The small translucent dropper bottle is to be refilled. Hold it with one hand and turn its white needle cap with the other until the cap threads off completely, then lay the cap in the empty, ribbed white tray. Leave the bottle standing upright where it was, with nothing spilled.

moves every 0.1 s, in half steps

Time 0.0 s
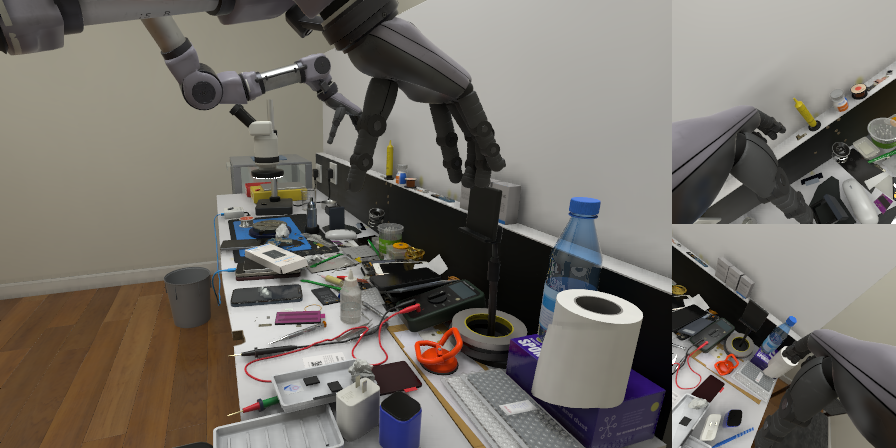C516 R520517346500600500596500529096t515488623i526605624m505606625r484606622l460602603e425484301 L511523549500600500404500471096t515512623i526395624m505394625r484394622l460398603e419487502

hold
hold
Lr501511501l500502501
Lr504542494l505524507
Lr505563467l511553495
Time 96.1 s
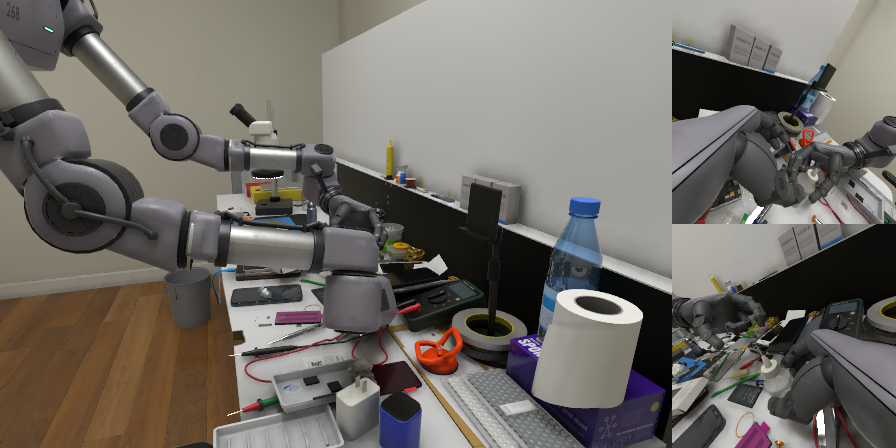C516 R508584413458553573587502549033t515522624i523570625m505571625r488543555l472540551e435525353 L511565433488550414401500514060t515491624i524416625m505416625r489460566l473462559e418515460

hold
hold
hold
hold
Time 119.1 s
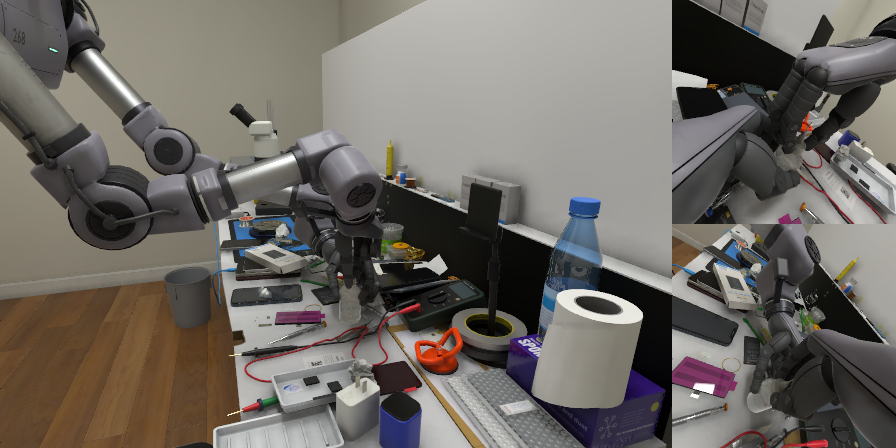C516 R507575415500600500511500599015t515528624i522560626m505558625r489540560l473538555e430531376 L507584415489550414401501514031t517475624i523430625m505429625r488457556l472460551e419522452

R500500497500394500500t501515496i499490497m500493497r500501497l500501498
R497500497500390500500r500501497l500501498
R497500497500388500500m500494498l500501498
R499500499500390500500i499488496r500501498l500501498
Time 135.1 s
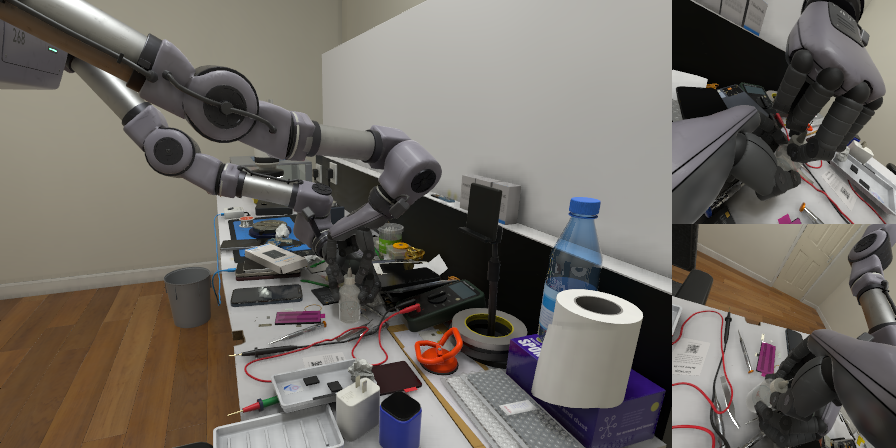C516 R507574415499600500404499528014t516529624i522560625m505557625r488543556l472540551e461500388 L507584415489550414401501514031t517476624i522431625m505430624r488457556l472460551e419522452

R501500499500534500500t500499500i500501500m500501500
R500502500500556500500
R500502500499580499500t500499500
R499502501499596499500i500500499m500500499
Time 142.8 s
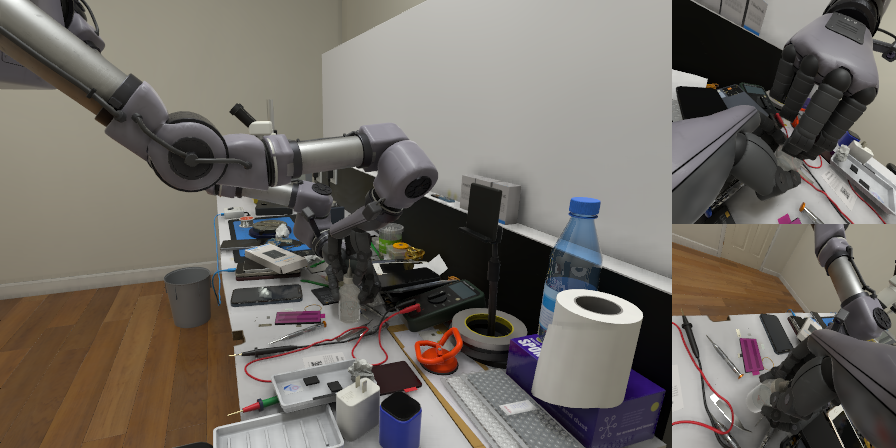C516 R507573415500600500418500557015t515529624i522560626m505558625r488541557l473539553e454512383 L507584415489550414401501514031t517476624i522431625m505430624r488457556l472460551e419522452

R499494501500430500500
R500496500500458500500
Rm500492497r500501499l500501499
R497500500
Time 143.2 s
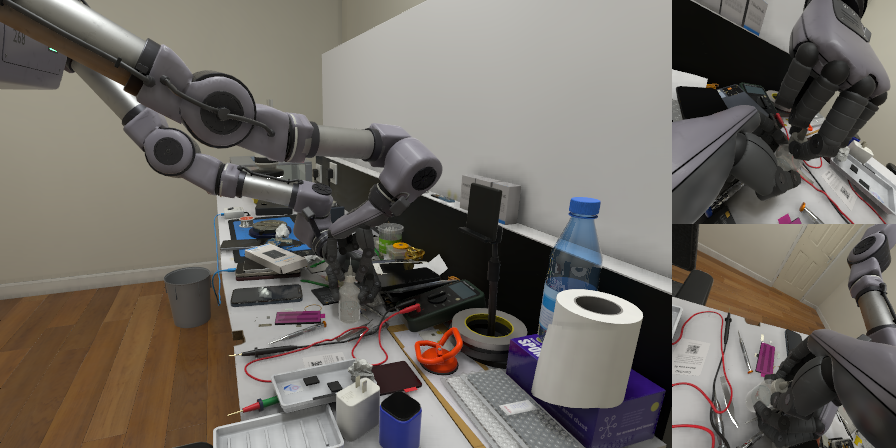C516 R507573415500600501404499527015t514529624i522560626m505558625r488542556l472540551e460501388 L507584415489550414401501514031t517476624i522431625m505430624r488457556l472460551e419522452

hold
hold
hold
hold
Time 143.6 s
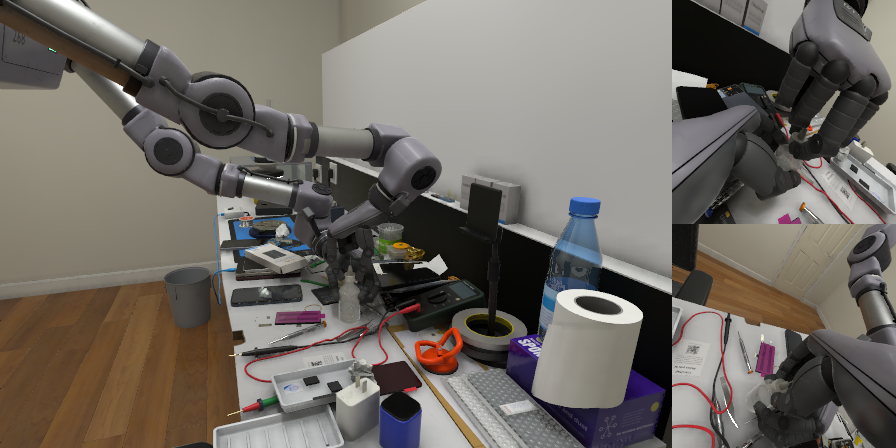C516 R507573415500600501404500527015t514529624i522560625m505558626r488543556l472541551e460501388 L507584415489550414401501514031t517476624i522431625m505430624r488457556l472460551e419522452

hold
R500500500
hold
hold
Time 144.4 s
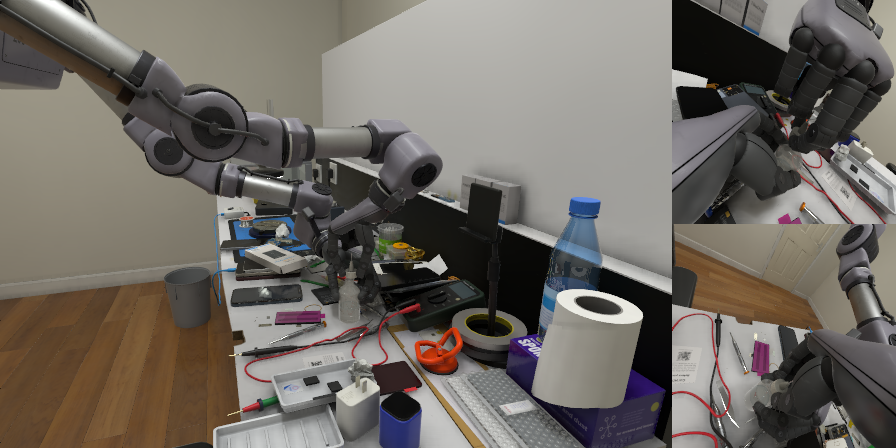C516 R508571415501600500407501538015t514529624i522559625m505558626r488543556l472541551e458505387 L507584415489550414401501514031t517476624i522431625m505430624r488457556l472460551e419522452

R496486499499540501500
R497484497500540500500 L492512500
R496486496500540500500 L492510500
R493490490501540501500 L493508499
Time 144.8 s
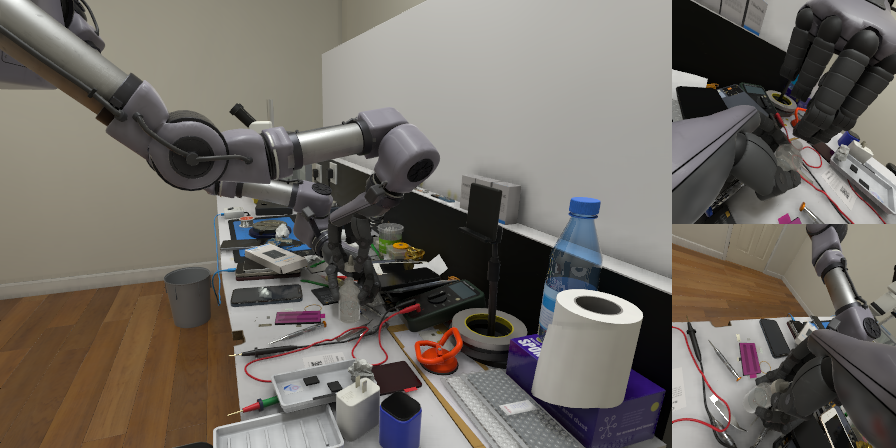C516 R507567414500600499424501565015t514529624i522559625m505558626r488543556l472541551e452514383 L507584415489550414401501514031t517476624i522431625m505430624r488457556l472460551e419522452

R492492483501540501500t503516495m500491496 L493506499
R485494467500540500500 L494506497
R479496448500540500500 L496504499
R469502424500540500500
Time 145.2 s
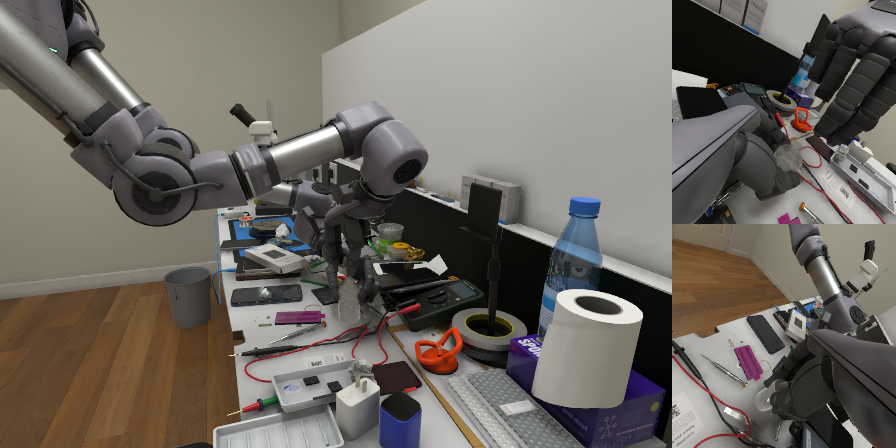C516 R504566406500600500446501584015t515529624i522559625m505558626r488543556l472541551e444524375 L507584415488550414401500514031t516476624i522431625m505429624r488457556l472460551e418523451

R463506407500540500500
R459510397500540500500
R461512392501540501500
R461512392501540501500
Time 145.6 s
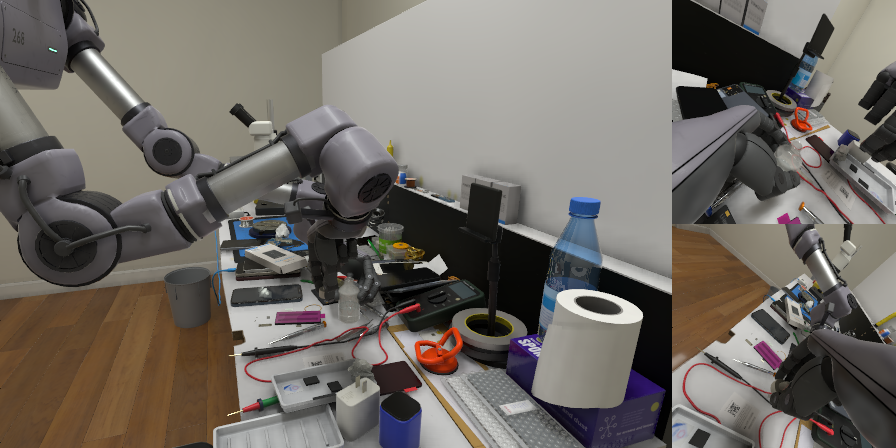C516 R496567385501600500472500596015t515529624i522559625m505558626r488543556l472541551e431535353 L507584415488550414401500514031t516476624i522431625m505429624r488457556l472460551e418522451

R461510395500538503500
R459510397499538501500
R459510397500540500500
R459510397501540499500
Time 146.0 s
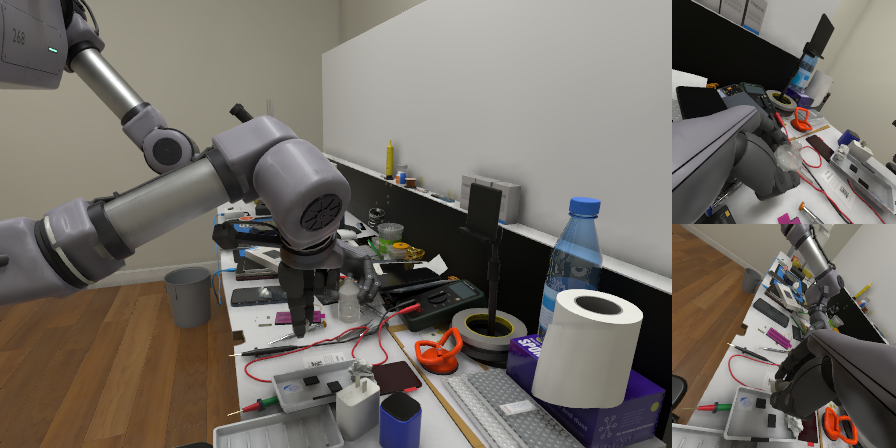C516 R488569364500600499500501600015t515529624i522559625m505558626r488543556l472541551e417534322 L507584415488550414401500514031t516476624i522431625m505429624r488457556l472460551e418522451

R459510397503540500500
R462514402501540501500 Lt505454478i498527489
R466522415500536500500
R475542438500526500500
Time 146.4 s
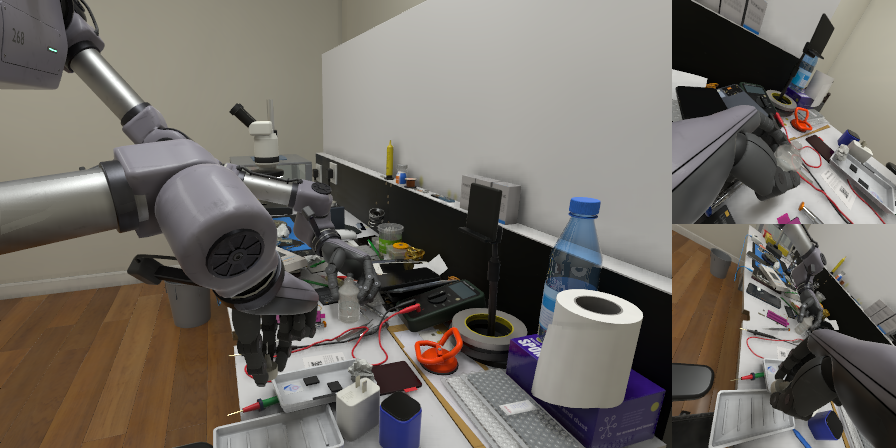C516 R481573345500600499527501596015t515529624i522559625m505558626r488543556l472541551e404517291 L507584415488550414401500514031t516476624i522431625m505430624r488457556l472460551e418522451

R482560456501514499500
R493562479
R497556492
R500544500
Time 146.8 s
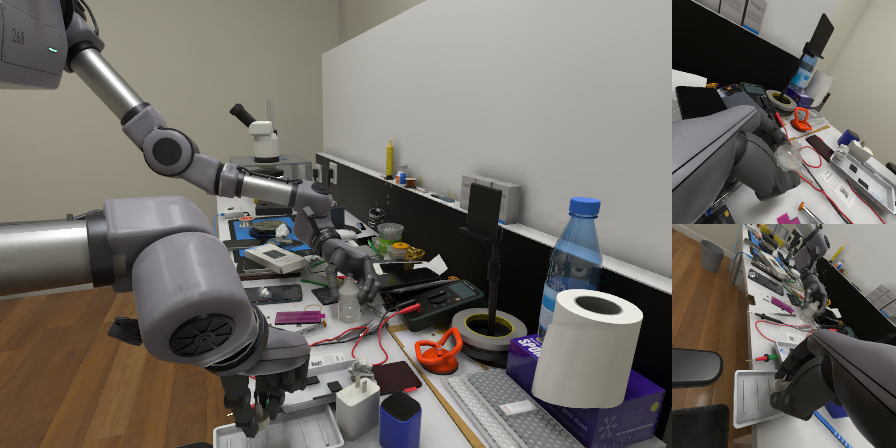C516 R479585341500600500531500595015t515529624i522559625m505558626r488543556l472541551e400517291 L507584415488550414401500514031t516476624i522431625m505430624r488457556l472460551e418522451

R499532501
R500518500
hold
hold
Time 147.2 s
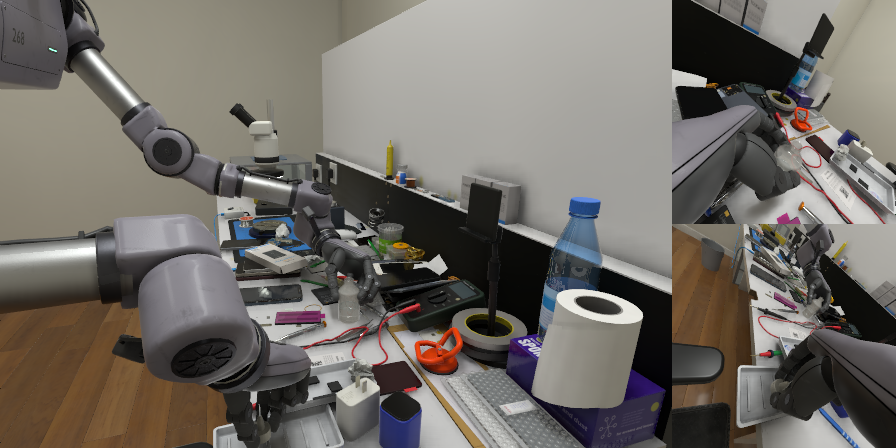C516 R480588341500600500531500595015t515529624i522559625m505558626r488543556l472541551e399520294 L507584415488550414401500514031t516476624i522431625m505430624r488457556l472460551e418522451

hold
R497502500
R499506499
R499510496
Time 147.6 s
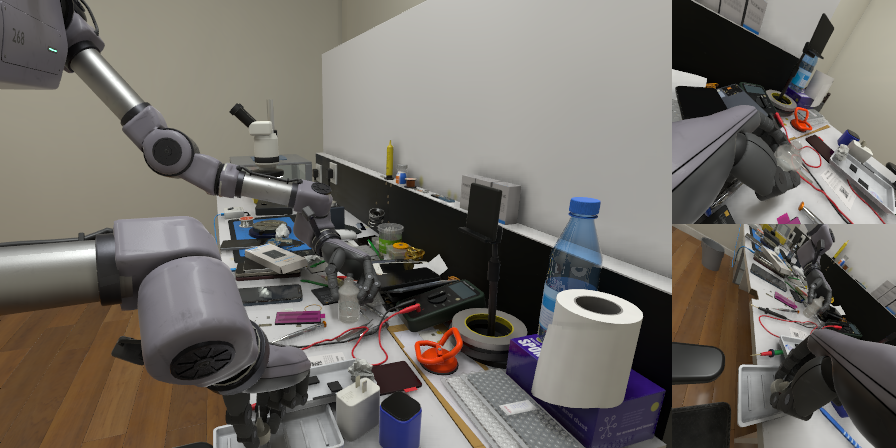C516 R479589341500600500531500595015t515529624i522559625m505558626r488543556l472541551e399521295 L507584415488550414401500514031t516476624i522431625m505430624r488457556l472460551e418522451

R499510496t501516495i499491497
R499510499
R499510499
R500510497
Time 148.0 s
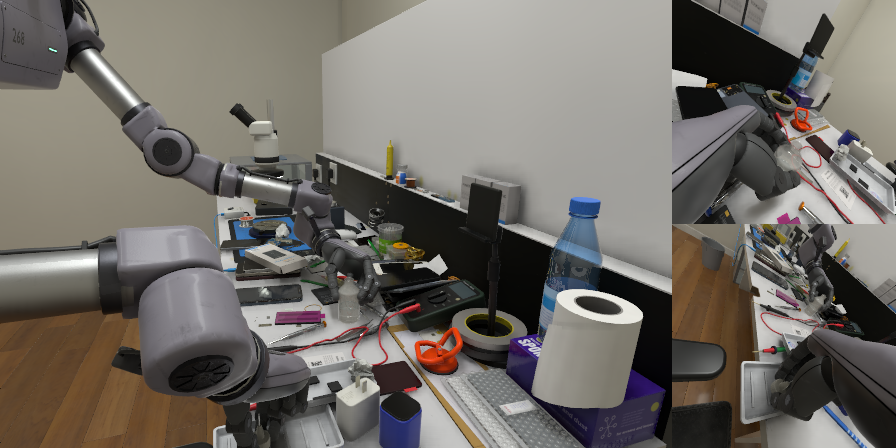C516 R479591340500600500531500595015t515529624i522559625m505558626r488543556l472541551e399521295 L507584415488550414401500514031t516476624i522431625m505430624r488457556l472460551e418522451

R500508497
R500506500
R499506501
R500500500 L500500500
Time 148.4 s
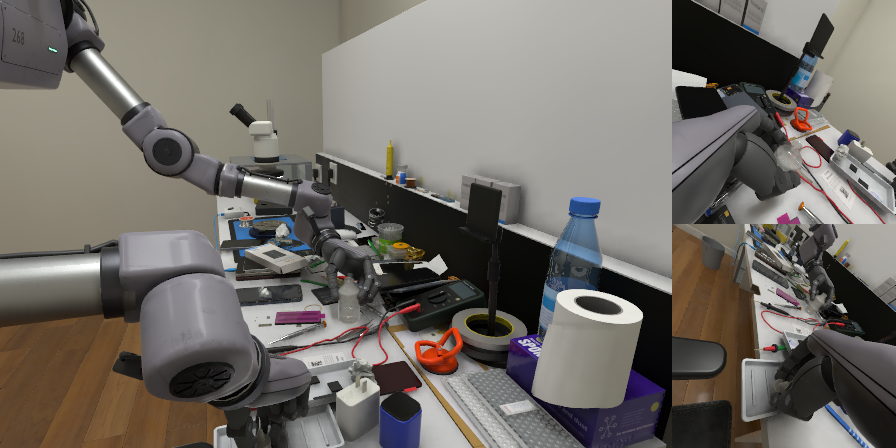C516 R480591340500600500531500595015t515529624i522559625m505558625r488543556l472541551e399522296 L507584415488550414401500514031t516476624i522431625m505430624r488457556l472460551e418522451

hold
hold
Lt506454478
hold
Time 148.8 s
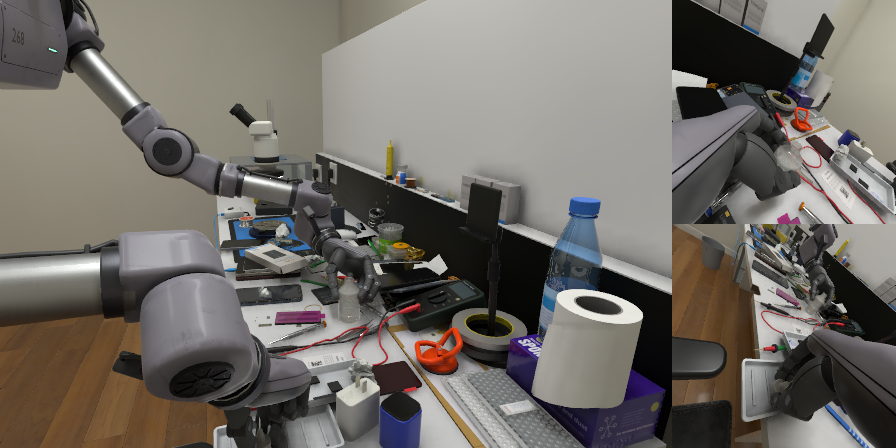C516 R480591340500600500531500595015t515529624i522559625m505558625r488543556l472541551e399522296 L507584415488550414401500514031t517476624i522431625m505430624r488457556l472460551e419522451

hold
R497500500t501514496i499493498m500493497 Lt504460483i498523492m500520493
Rt500506499i500497499m500497499 Lt501482496i499510498m500509498
Rt500499500i500500499m500501500 Lt499500500i500499500m500500501
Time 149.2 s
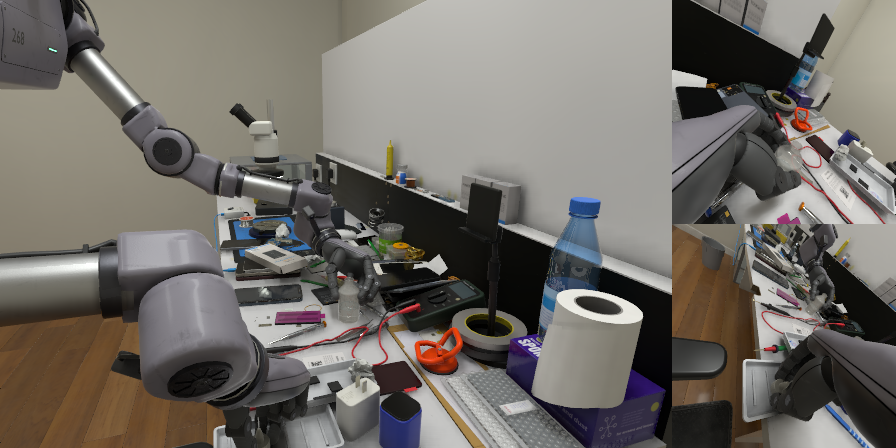C516 R479591340500600500531500595016t514528624i522559626m505558626r488543556l472541551e399522296 L507584415488550414401500514033t517478625i522431625m505429624r488457556l472460551e419522451

Ri500501500 Lt500501500m500499500
R500500500m500501500 Li500499500
Rt500500499i500501500m500501500 Lt500499499m500499499
Rt500498500i500502500m500502500 Lt500501500i500498500m500498500
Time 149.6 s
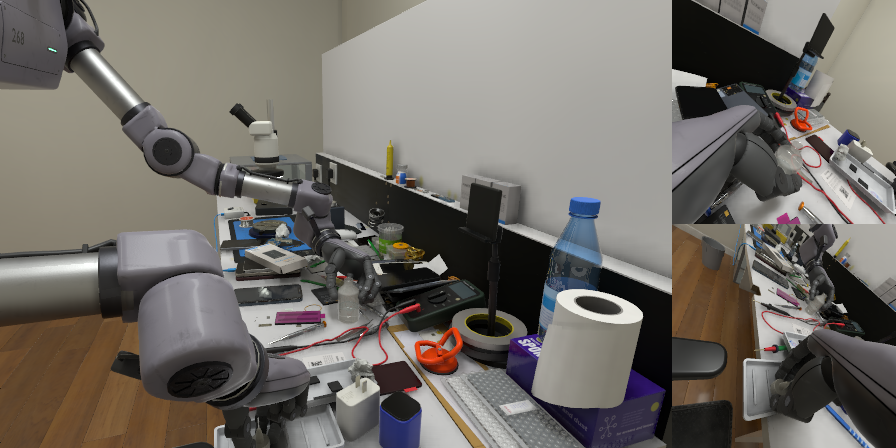C516 R479591340500600500531500595019t514526624i522561625m505560626r488543556l472541551e399522296 L507584415488550414401500514037t517480624i523429625m505427624r488457556l472460551e419522451

Rt500496500i500505500m500505500 Lt500505499i501494499m500494500r500501502l500501502
Ri500504500 Lt499509500i501490500m500490501r500501505l500501504
Rt500498500i500504500m500504500r500499502l500499502 Lt499509500i501489500m500488501r500501505l500501504
Rt500501500m500504500r500499505l500499504 Lt499507500r500501506l500501505
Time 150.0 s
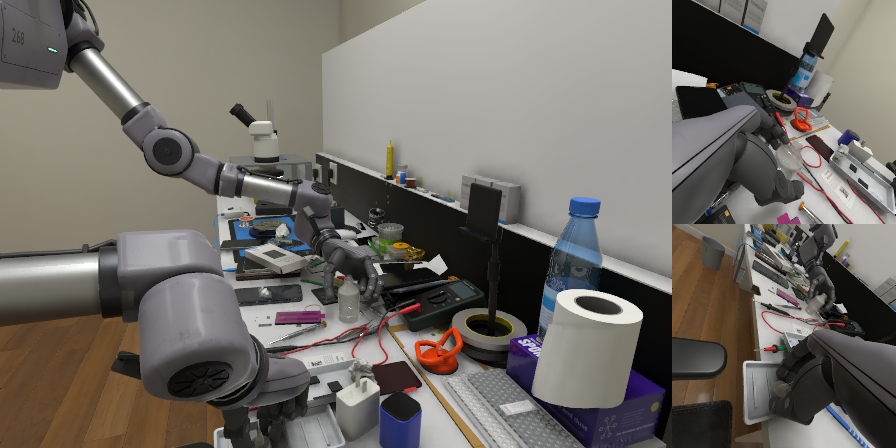C516 R479591340500600500531500595027t514523624i522566625m505564626r488542556l472540551e399522296 L507584415488550414401500514054t516487624i524419625m505418625r488458560l473461554e419522451

Rr500498506l501498505 Lt499503500i500497500m500496500r500501505l500501504
Rt501503500r500499505l500498505 Lm500500499r500501504l500501503
Rr500499505l500499504 Li500501500m500502500l500501502
R500498500 Lm500502500
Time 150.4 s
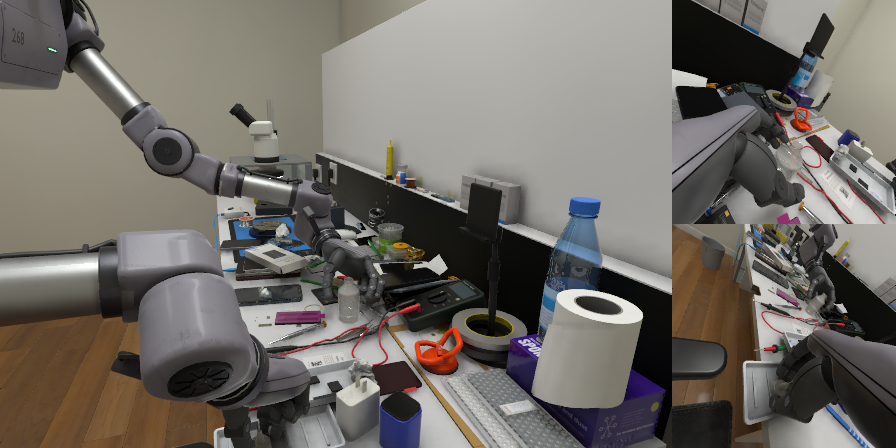C516 R479591340500600500531500595026t515526624i522567626m505567626r489540564l473538558e399522296 L507584415488550414401500514060t515490624i524416625m505415625r489460565l473462559e419522451

R500494500t500501500l500500502 Lm500502500r500500501
R500490500r500500501 L500498500t500499500m500501500
R500482500 L499498501
R500472500 L499496504
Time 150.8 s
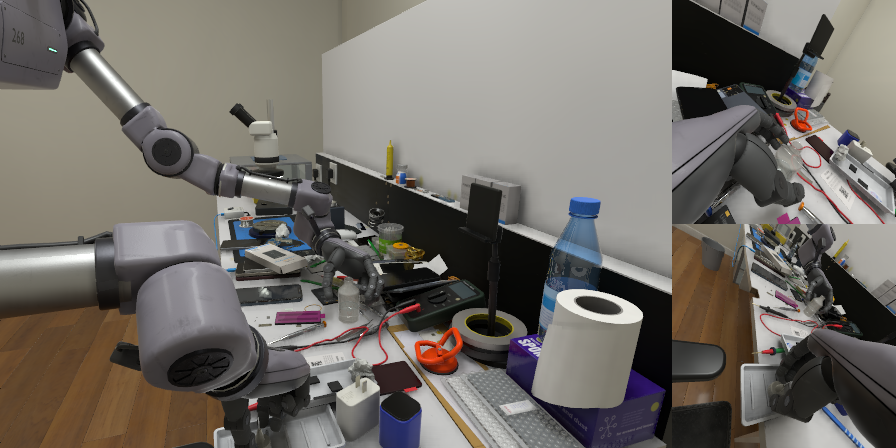C516 R479589340500600500531500595026t515526624i522567626m505567626r489540566l473538559e399521294 L507583415488550414401500514059t515490624i524417625m505416625r489460566l473463559e418523451

R500460500 L501492513
R501450499 L504486521
R500442500 L506472534
R500436500 L507460544
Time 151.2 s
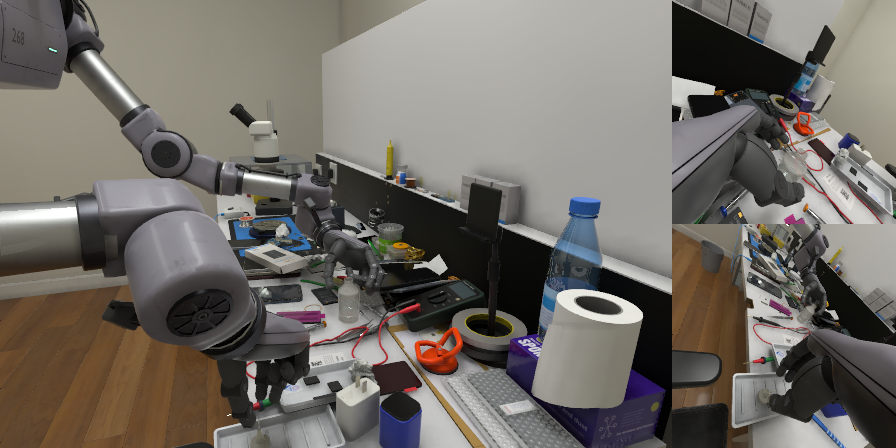C516 R479579340500600500531500595026t515526624i522567626m505567626r489540566l473538559e401513287 L508580419488550414401500514058t515490624i524417625m505416625r489460566l473463559e417524452

R500438500 L507442552
R501446501 L508428557
R500456500 L507420552
R499464501 L507424547
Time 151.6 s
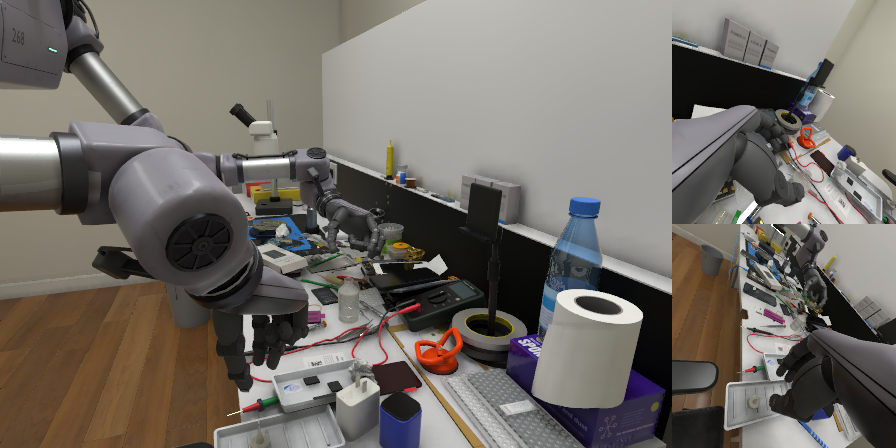C516 R479567340500600499531500595026t515526624i522567626m505567626r489540566l473538559e406499277 L509564432488550414401500514058t515490624i524417625m505416625r489460566l473463559e414526456

R499474501 L504436535
R500484500 L504450524
R500492500 L501470516
hold
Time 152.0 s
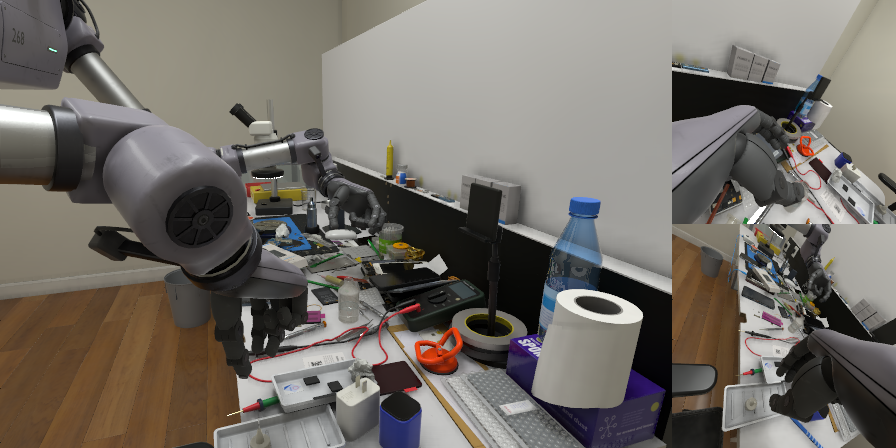C516 R479564340500600500531500595026t515526624i522567626m505567626r489540566l473538559e409492273 L510556436488550414401500514058t515490624i524417625m505416625r489460566l473463559e414526458

L500498500
hold
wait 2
R501500499
R501498499
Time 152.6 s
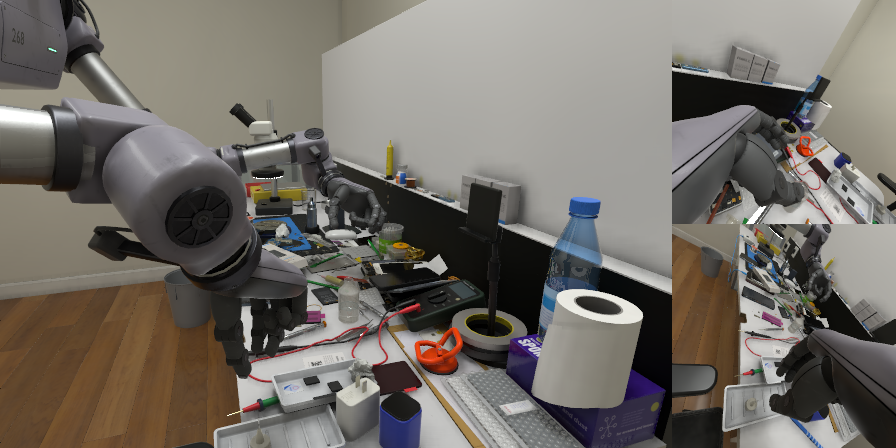C516 R479564340500600500531500595026t515526624i522567626m505567626r489540566l473538559e409492273 L510556436488550414401500514058t515490624i524417625m505416625r489460566l473463559e414526458

R501498499
hold
hold
hold
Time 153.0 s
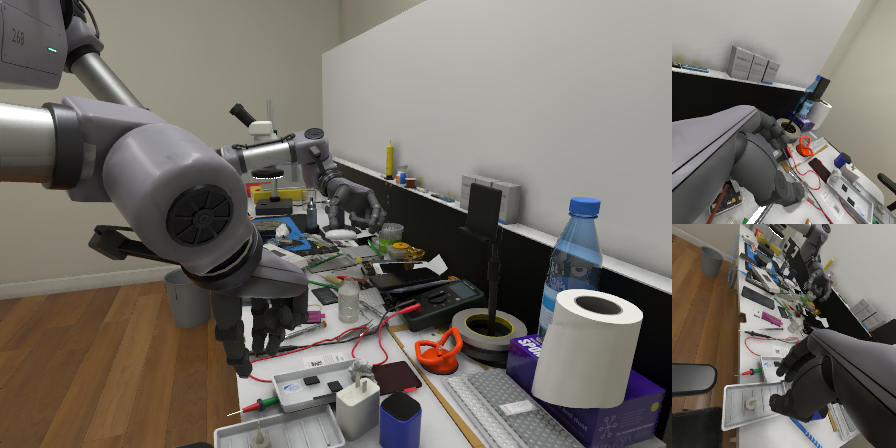C516 R480563340500600500531500595026t515526624i522567626m505567626r489540566l473538559e410491273 L510556436488550414401500514058t515490624i524417625m505416625r489460566l473463559e414526458

hold
hold
hold
hold
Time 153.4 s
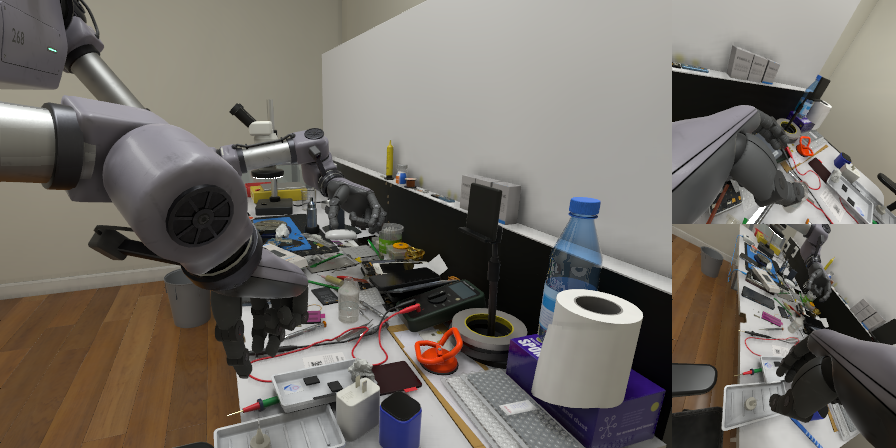C516 R480563340500600500531500595026t515526624i522567626m505567626r489540566l473538559e410491273 L510556436488550414401500514058t515490624i524417625m505416625r489460566l473463559e414526458

hold
hold
hold
hold
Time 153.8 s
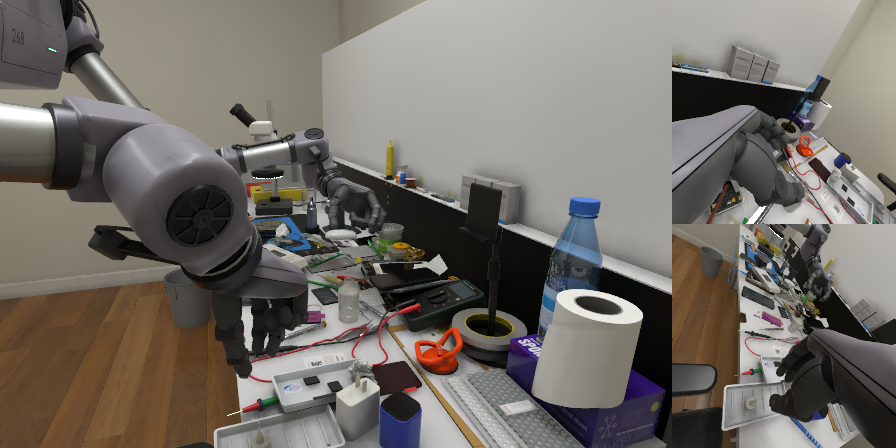C516 R480563340500600500531500595026t515526624i522567626m505567626r489540566l473538559e410491273 L510556436488550414401500514058t515490624i524417625m505416625r489460566l473463559e414526458

done
